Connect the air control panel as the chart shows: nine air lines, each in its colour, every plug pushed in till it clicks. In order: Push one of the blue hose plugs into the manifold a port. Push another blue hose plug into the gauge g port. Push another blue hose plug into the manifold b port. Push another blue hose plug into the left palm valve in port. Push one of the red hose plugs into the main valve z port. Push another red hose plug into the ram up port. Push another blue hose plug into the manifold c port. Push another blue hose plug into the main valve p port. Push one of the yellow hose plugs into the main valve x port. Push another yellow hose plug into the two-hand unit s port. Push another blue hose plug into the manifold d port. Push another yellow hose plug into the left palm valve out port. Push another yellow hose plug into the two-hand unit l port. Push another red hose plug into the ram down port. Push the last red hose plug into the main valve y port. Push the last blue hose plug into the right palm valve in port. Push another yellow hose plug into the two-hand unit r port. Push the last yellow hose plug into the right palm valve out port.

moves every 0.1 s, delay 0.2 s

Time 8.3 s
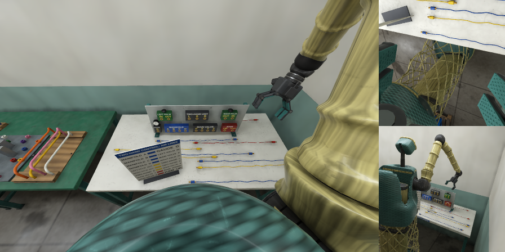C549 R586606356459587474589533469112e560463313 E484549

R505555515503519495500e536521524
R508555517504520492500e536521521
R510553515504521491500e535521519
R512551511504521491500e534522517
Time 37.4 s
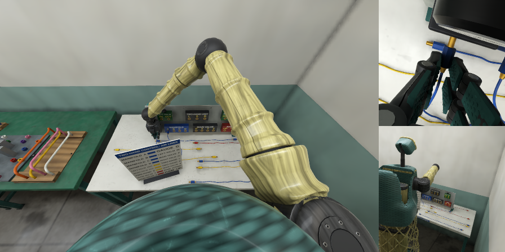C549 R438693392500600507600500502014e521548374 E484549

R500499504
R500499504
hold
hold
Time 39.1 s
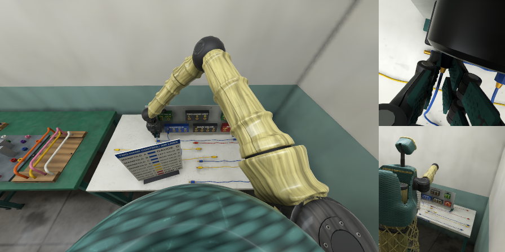C549 R438693395499599513600500502014e518546372 E484549

R500497497
hold
R500497497501500500500
hold
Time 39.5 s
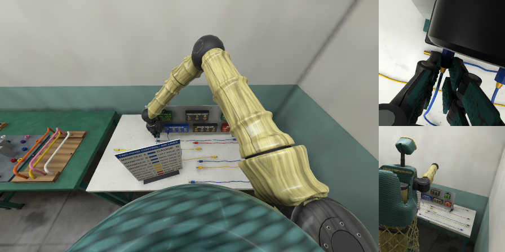C549 R438693395500599514600500502014e517546372 E484549

hold
R500497497500500500516
Re495495497
hold
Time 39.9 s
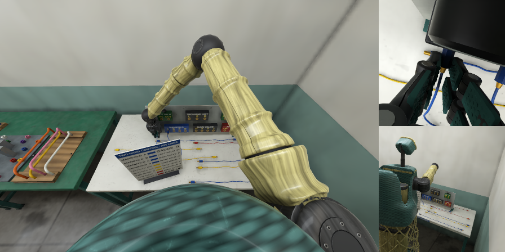C549 R438693395499599514600500502018e517546372 E484549

hold
R501499500
R502492496
R505484490500501500500
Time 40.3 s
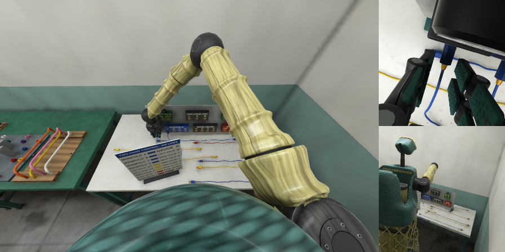C549 R439692394499599514600500502030e516544371 E484549

R515482484500504500500
R528485481500507501500
R539493481499510502500
R545499482499513503500
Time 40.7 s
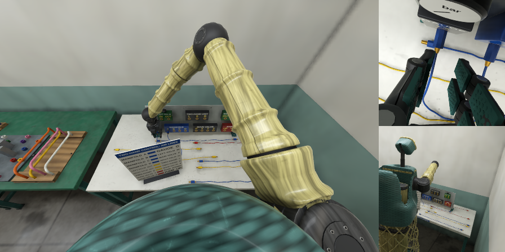C549 R446686388499599515600501497030e520534370 E484549

R547503482499514503500
R548504483498515502500
R548505483498515502500
R548505483499514503500
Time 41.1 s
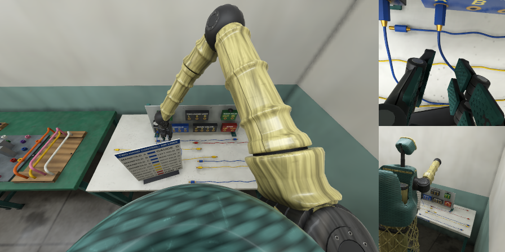C549 R466686380498599513597505476030e530526369 E484549

R548505483500514503500
R547505485500514502500
R544505487499513502500
R542505491500512502500
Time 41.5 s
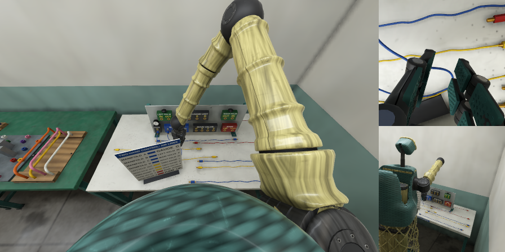C549 R487688373496599514589510455030e543524369 E484549

R544505496500512502500e557512504
R547505499500513502500
R549505505501514503500
R549505509501514503500
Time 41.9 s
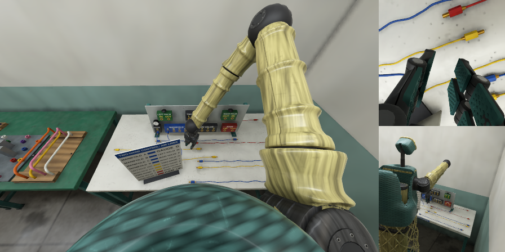C549 R507691371495599514578513439030e568529371 E484549

R549505512501514502500
R548505513501514502500e556510486
R548505514501514502500e556511483
R549505514502514502500e551510481
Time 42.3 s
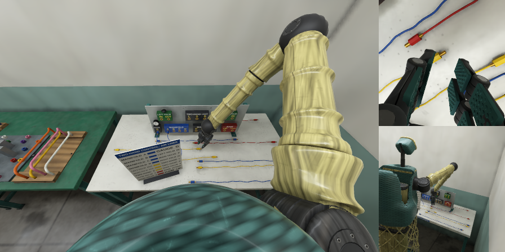C549 R529693376493598517562517424030e595534366 E484549

R549505514502514502500e549509479
R548505514502514502500
R548504514502514502500
R548504513502514502500
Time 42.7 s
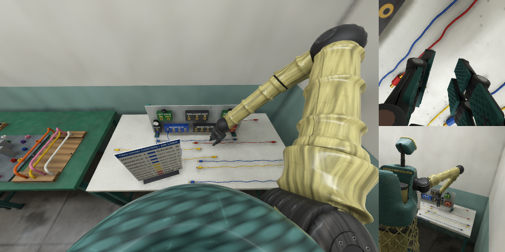C549 R550695383494598521544522413030e617538356 E484549

R548505513502514502500e540510474
R548505514503514501500e537512474
R546505514503513501500e532511476
R543506513502512501500e527511479
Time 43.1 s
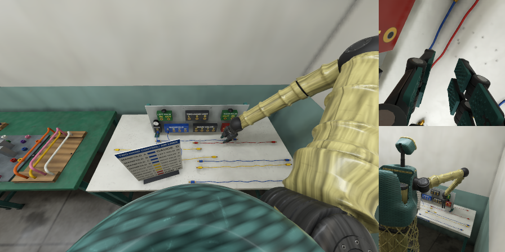C549 R572697390495597525523526406030e634541345 E484549

R536507511502511501500e520512484
R527508509502509500500e515512489
R516509507501505500500e509512495
R506508505501503500500e504510499
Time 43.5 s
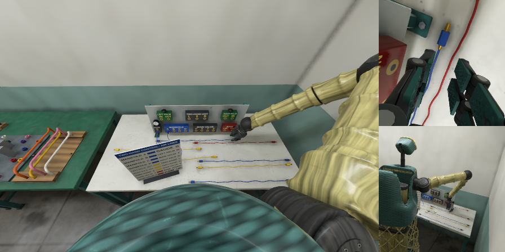C549 R589701395498596528507528404030e644546338 E484549

R502505502
hold
hold
hold
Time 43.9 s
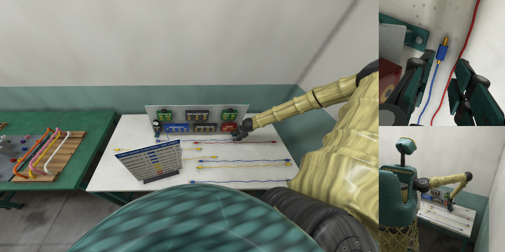C549 R591703396498596529504529404030e645549337 E484549

hold
R498500500
R498503502500500500494
R498508505
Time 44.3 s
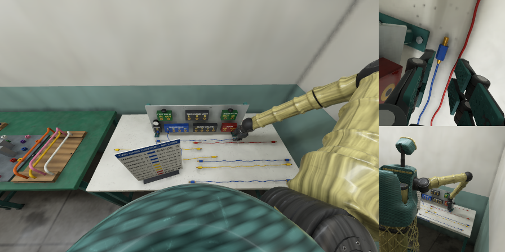C549 R590703396498596529504529404030e645549337 E484549

R498514506500501500500
R499519507
R499519507500501500500
R500515505
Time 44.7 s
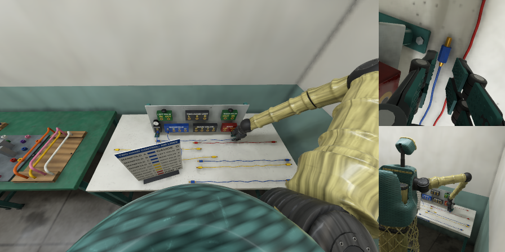C549 R590709399499596529504529404024e642553342 E484549

R499511503
R499507502
R500504501
hold
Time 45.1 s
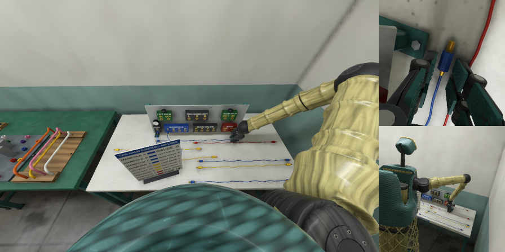C549 R589715401499596529503529404024e640557345 E484549

R499502501
R499502501500500500489
hold
hold
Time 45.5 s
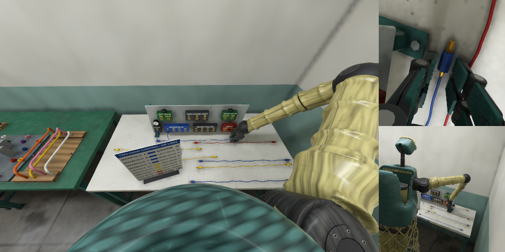C549 R589715401499596529503529404024e639557346 E484549

hold
hold
R501500499501500500496
hold
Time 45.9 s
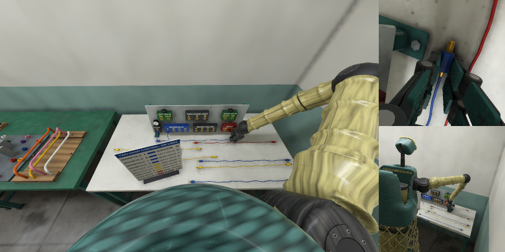C549 R589715401499596529503529404015e639558346 E484549

hold
hold
R497494494498500500500
R493488488496500500500
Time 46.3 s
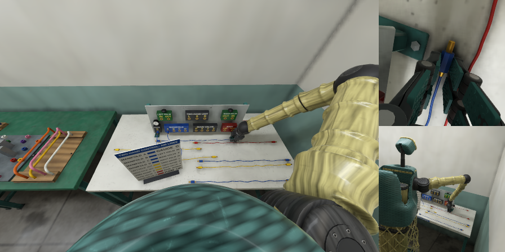C549 R590715401499596530503530405015e640558345 E484549

R488488483493500499500e482479511
R484492480490500499500e468476521
R485497481487500499500e458474527
R488499484487500499500e455476527
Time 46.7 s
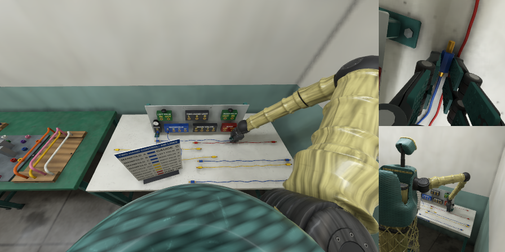C549 R585711394499598520503520402015e633550349 E484549

R490501486488500500500e458483524
R491504488490500500500e471495517
R494508492494500500500e486504510
R496509495497500500515
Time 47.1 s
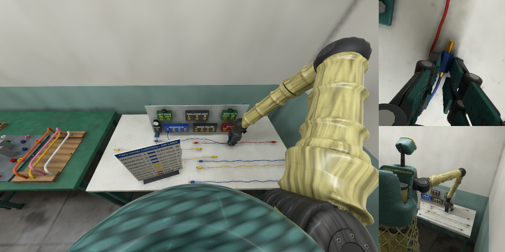C549 R581712388500600503503503400015e618544358 E484549

R498506498
hold
hold
R499498499
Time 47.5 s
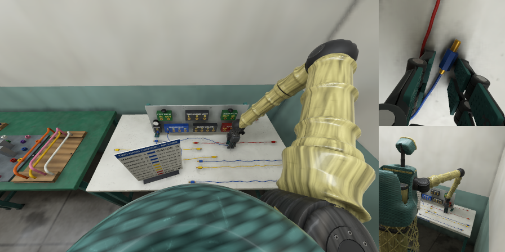C549 R580715386500600500503500400030e616546360 E484549

R500494499500500499500
R499488499
R496485499500500497500
R493485499500500495500
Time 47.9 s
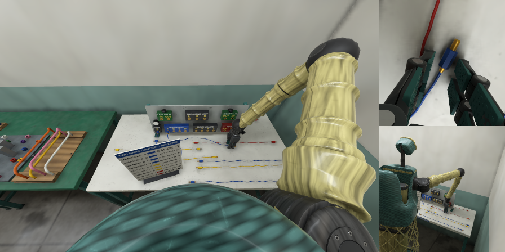C549 R580713386501600500503500400030e616543359 E484549

R493488500500500496500
R496493500500500497500
R498497499
hold
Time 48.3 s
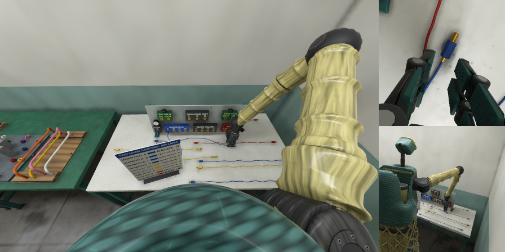C549 R578708386506600500503500400030e611538360 E484549

hold
hold
hold
R499500499
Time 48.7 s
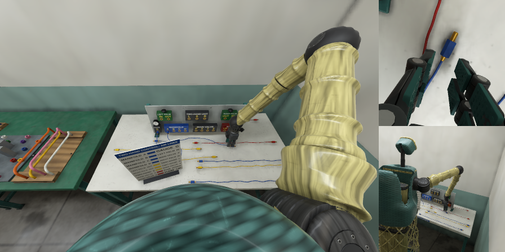C549 R578707386507600500503500400030e610538360 E484549

hold
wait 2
R500500500500503500493
R501502500500506500500
R502505501500509500500
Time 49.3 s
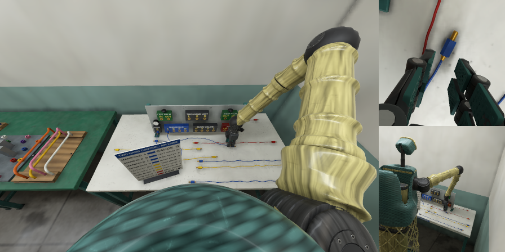C549 R577708386507600500503500400030e610538360 E484549

R502508501500509500500
R502512501500507500500
R501514501500505500500
R500513500
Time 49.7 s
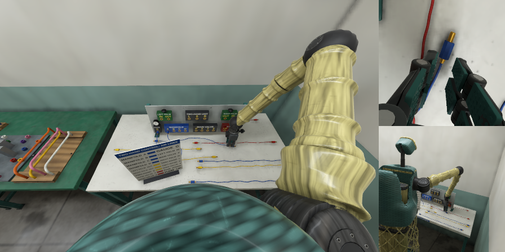C549 R578711386507600499490500400023e611542362 E484549

R500509500
hold
hold
hold
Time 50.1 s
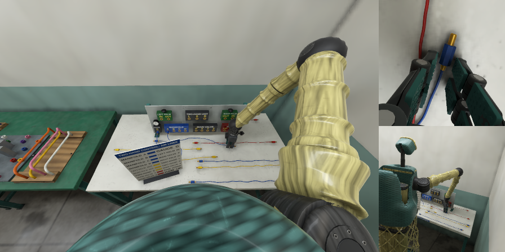C549 R579716387507600498487499401023e610546363 E484549

R499500500501500500477
hold
hold
hold
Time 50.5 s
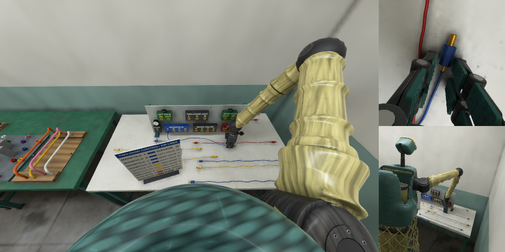C549 R578716387506600499487500401014e609546363 E484549

R500499499
hold
hold
R500489500
R500478500
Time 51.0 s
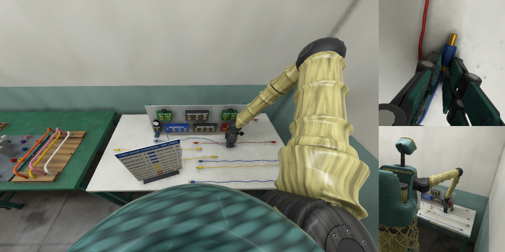C549 R579716387506600500487500401014e609545363 E484549

R499472499
R498471499
R499477500499500499500
R499486499
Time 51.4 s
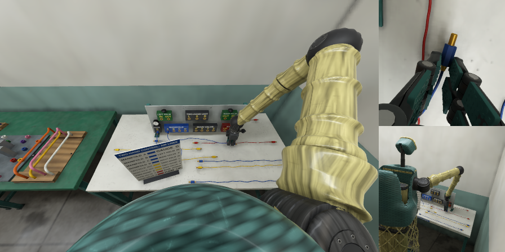C549 R579705387506600500487501401014e613537358 E484549

R500493500
hold
hold
hold
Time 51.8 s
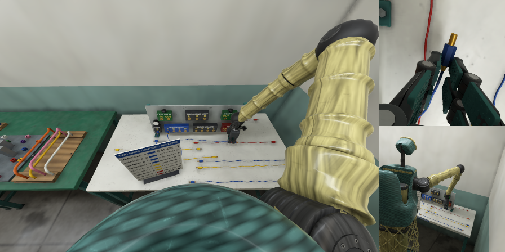C549 R579701387507600499487500401014e614534357 E484549

hold
hold
R499500501
hold
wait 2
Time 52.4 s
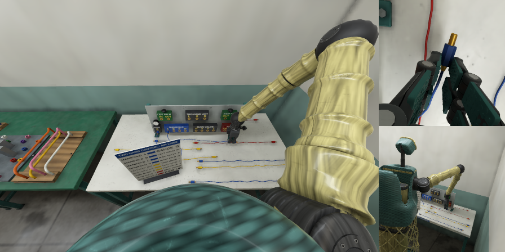C549 R579701387507600499487500401014e614534357 E484549

Re493496503
Re481491507
Re474489509
Re473490509
Re473490509
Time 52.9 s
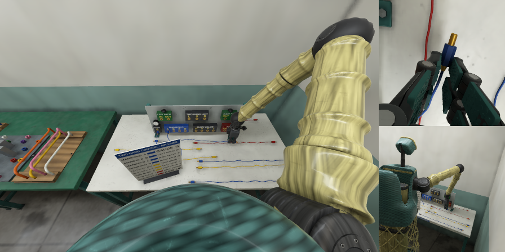C549 R578701387507600499487500401014e607531359 E484549

Re478493507
hold
R500499500
R499499500
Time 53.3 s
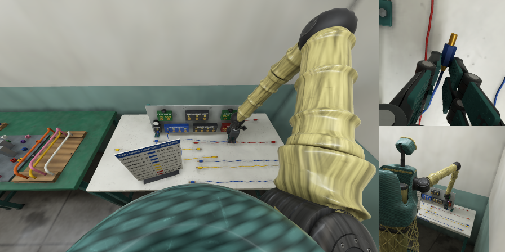C549 R579701387507600499487500401014e598528362 E484549

hold
hold
R501498499
R507492495
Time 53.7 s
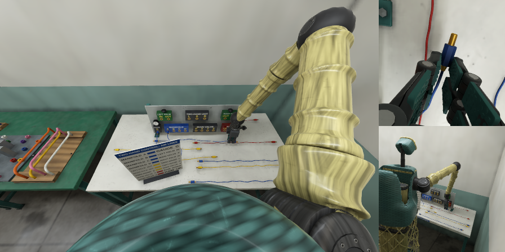C549 R578701387507600499487500401014e598528362 E484549

R514485489
R521475484e519477480
R527468479e525471472
R529465477e531470465
